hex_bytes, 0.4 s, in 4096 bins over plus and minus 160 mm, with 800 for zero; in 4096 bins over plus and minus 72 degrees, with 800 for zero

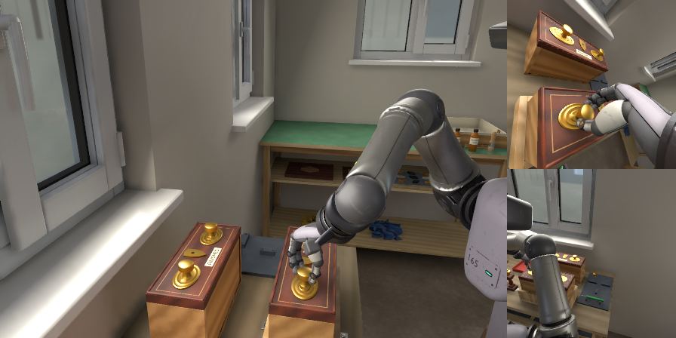R 93 401 576, 0 100 0, -51 0 86, 23, tips 12 21 104, 20 57 105, 5 57 105, -8 36 47. Base. Camera 603, 0 34 94, 100 0 0

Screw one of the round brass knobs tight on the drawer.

8098088008027FF43AA2E7DD70283681189B81E80687C81B800800800800800800
